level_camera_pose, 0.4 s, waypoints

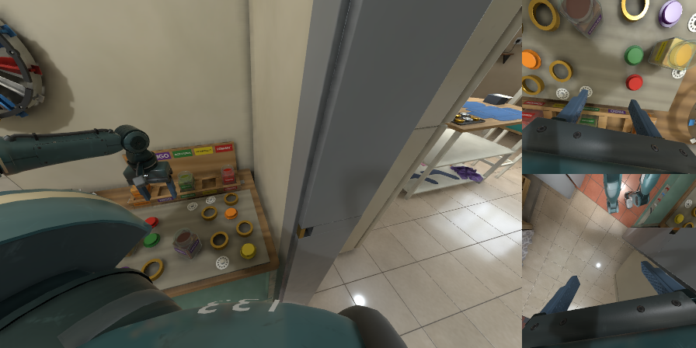R 354 101 86, 0 100 0, -88 0 48, 110. L -332 429 399, -1 100 0, -99 -1 -14, 73. Base. Head 29 40. Camera 1391, 0 64 76, 100 0 0
R588525272500600500412500548110 L417607350499600500401499486073 B500500500 E500500

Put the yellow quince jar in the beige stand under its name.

R588525271500600500412500548110 L390613320499600499400499490073
